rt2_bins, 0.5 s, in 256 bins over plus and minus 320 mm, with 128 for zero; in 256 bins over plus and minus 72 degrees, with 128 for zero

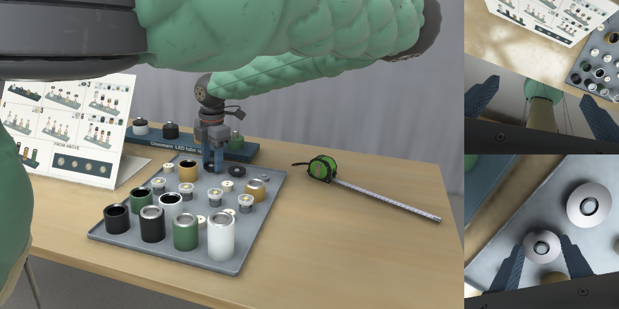R 798 -193 27, 0 0 -100, -68 -74 0, 49. L 618 173 483, 0 0 -100, 0 -100 0, 110. Camera -150 -400 511, 89 14 -43, 16 -99 1

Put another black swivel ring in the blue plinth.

0 136 132 148 128 128 137 168 128 128 128 128 128 128 0
